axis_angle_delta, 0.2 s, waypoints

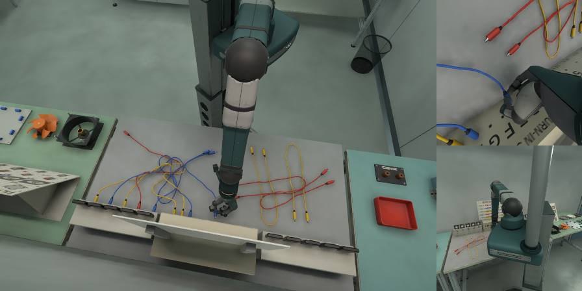R 365 -492 43, -14 -77 -62, 62 42 -66, 1, tips 18 34 107, 19 55 110, 7 45 63. Base. Camera 490 -578 943, -33 30 -90, 70 72 -1

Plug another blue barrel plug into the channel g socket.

position: -0.6 0.7 1.2; rotation: -0.17 0.79 -0.58 0.1; gripper: 0.0; thumb: 0.1 1.3 -0.8; index: 0.3 -1.7 -1.2; middle: 0.0 0.0 0.0
base: 0.0 0.0 0.0
